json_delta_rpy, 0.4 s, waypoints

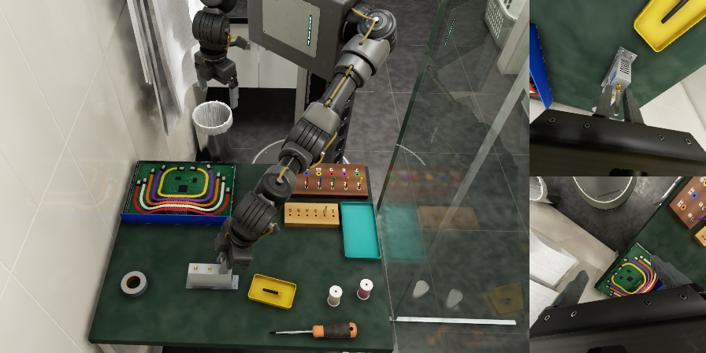R 456 12 236, 0 0 -100, 0 100 0, 110. L 777 331 92, 31 -25 -92, 62 79 -1, 20. Camera 1111 763 1077, -47 -42 -77, -66 75 0

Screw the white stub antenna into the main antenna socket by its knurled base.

{"right": {"position": {"x": -0.1, "y": 0.1, "z": 0.0}}, "left": {"position": {"x": 1.3, "y": -0.1, "z": 0.2}, "rotation": {"roll": 0.3, "pitch": 0.3, "yaw": 38.5}}}
